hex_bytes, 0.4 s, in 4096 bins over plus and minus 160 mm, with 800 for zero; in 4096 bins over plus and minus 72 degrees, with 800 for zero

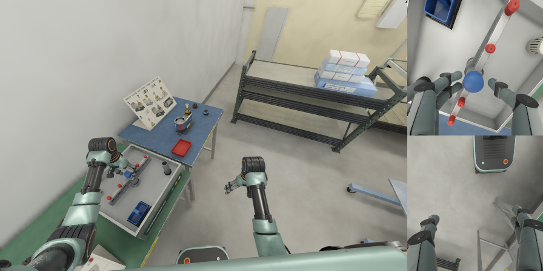R 191 707 277, 0 100 0, -100 0 -7, 126, tips 0 -75 146, 12 74 147, -12 74 147. L -402 672 346, 0 100 1, -100 0 2, 46, tips 0 32 145, 12 -31 147, -12 -31 147. Base. Camera 1661, 0 74 68, 100 0 0

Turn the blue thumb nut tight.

80080080080080080000080080080080080080080080080080D7ED7FC7F97FE2D7A24800800800800800800800800800800800800
